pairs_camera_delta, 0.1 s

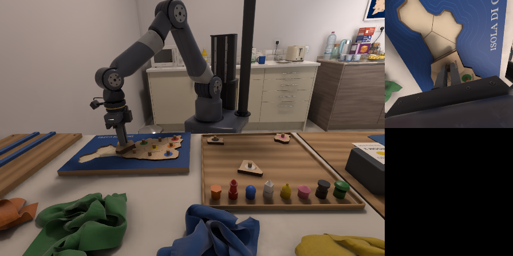R -252 49 691, 5 92 40, -2 -40 92, 10. Base. Camera 1170, -4 -91 -40

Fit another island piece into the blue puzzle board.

position x=+0 y=+4 z=+2 grip=-10
